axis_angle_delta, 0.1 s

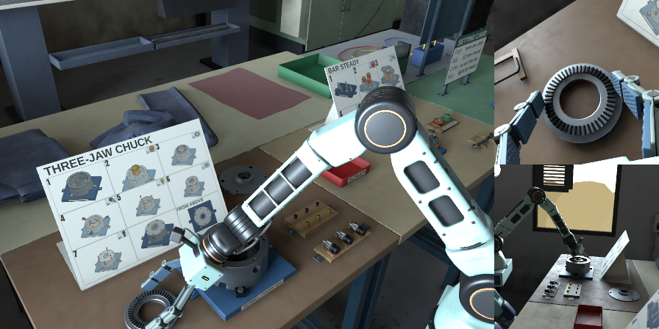R 591 322 31, 43 60 -68, 81 -59 -1, 101. Camera 68 691 805, 50 -67 -55, -79 -61 3

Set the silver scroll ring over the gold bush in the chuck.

position: -0.1 -0.3 1.7; rotation: 0.02 0.01 1.00 0.3; gripper: 8.6
